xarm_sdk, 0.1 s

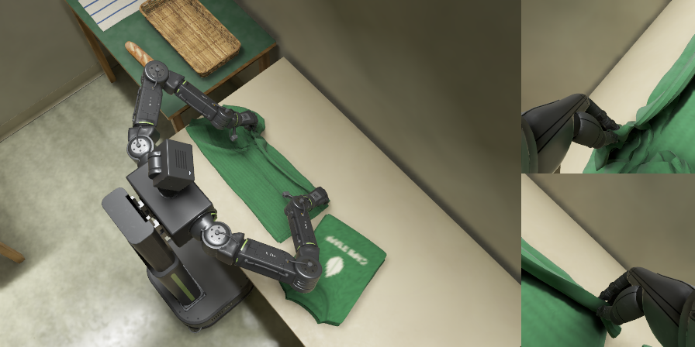R 514 -245 45, 23 0 -97, 97 0 23, 0, tips 13 29 105, 23 41 105, 4 42 107, -11 38 102, -23 40 92. L 502 149 80, 12 -2 -99, -96 24 -12, 0, tips 10 -31 105, 21 -39 105, 2 -41 107, -11 -38 102, -23 -40 92. Base. Camera -84 -728 2030, 23 33 -92, 77 -64 -4
right.set_servo_cartesian([513.6, -244.8, 45.3, 166.8, 0.1, 90.0])
right.set_gripper_position(0)
right.move_thumb(13.4, 29.3, 105.0)
right.move_index(22.6, 40.7, 105.1)
right.move_middle(4.5, 42.2, 107.3)
right.move_ring(-10.7, 38.3, 102.5)
right.move_little(-23.3, 40.2, 92.2)
left.set_servo_cartesian([502.0, 149.2, 79.9, -173.3, 0.5, -103.7])
left.set_gripper_position(0)
left.move_thumb(10.4, -31.4, 105.4)
left.move_index(21.1, -39.2, 104.6)
left.move_middle(1.5, -41.1, 107.0)
left.move_ring(-10.6, -37.8, 102.4)
left.move_little(-23.3, -39.8, 91.7)
base.move(0.0, 0.0, 0.0)

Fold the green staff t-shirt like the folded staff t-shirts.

right.set_servo_cartesian([524.0, -243.0, 55.2, 171.2, 0.1, 90.0])
right.move_thumb(14.5, 50.7, 96.4)
right.move_index(15.9, 29.5, 99.6)
right.move_middle(4.3, 33.5, 102.8)
right.move_ring(-10.6, 38.2, 102.4)
right.move_little(-23.2, 40.2, 92.2)
left.set_servo_cartesian([529.8, 147.8, 99.1, -176.2, 0.2, -109.0])
left.move_thumb(14.3, -53.9, 96.6)
left.move_index(16.6, -30.0, 100.8)
left.move_middle(3.9, -32.6, 102.5)
left.move_ring(-10.6, -37.7, 102.4)
left.move_little(-23.2, -39.7, 91.7)
base.move(-0.1, 0.0, 0.0)
